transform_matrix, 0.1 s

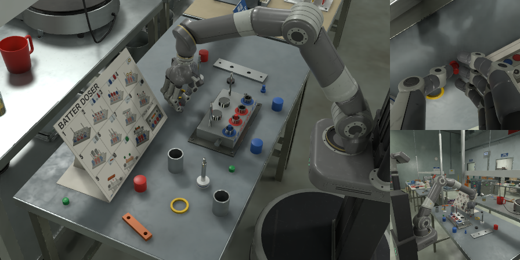R 651 -59 857, 7 8 -99, 67 73 11, 8, tips 0 -15 175, 30 12 177, 0 16 178, -30 11 177. Base. Camera 352 1274 2017, 13 -71 -69, -98 -20 3
matrix: -0.739 0.670 0.072 0.651 0.674 0.734 0.081 -0.059 0.001 0.109 -0.994 0.857; gripper: 0.008; thumb: 0.000 -0.015 0.175; index: 0.030 0.012 0.177; middle: 0.000 0.016 0.178; ring: -0.030 0.011 0.177
base: 0.000 0.000 0.000

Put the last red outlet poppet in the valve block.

matrix: -0.739 0.670 0.072 0.651 0.674 0.734 0.081 -0.059 0.001 0.109 -0.994 0.859; gripper: 0.000; thumb: 0.000 -0.011 0.174; middle: 0.000 0.011 0.176
